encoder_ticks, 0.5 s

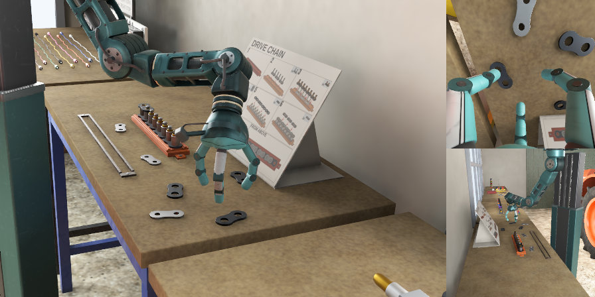R joints 86 29 71 -38 -87 -109, 51 -484 55, 1 0 -100, 93 36 1, 82, tips 0 -49 152, 43 25 153, -43 25 152. Torso joints 743. Base. Camera -903 -1024 551, 81 46 -35, 51 -86 4
3022,2378,2852,1619,1059,807,82,0,-49,152,43,25,153,-43,25,152,743,0,0,2048

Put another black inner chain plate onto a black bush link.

3050,2478,2604,1596,1140,952,82,0,-48,153,44,25,153,-43,24,152,743,0,0,2048
